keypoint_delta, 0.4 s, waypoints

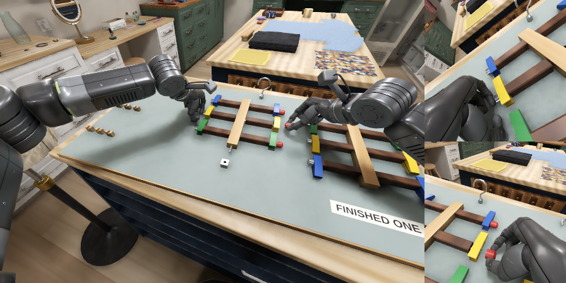R 231 348 404, -49 86 15, 30 0 95, 4, tips 15 33 124, 16 60 125, 6 45 62, -10 43 56, -22 42 51. L -55 376 484, 4 100 -2, -31 0 -95, 7, tips 18 -31 107, 18 -63 107, 7 -44 74, -10 -40 66, -22 -39 59. Base. Camera 391, -2 72 70, 100 2 0

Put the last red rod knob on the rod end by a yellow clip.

R503510503501500506499500497t502516494i503484494m500499501r499500500l501499501 L500500499502500505498499497t499500499i500500500m500500500r500500498l500500500 B500500500
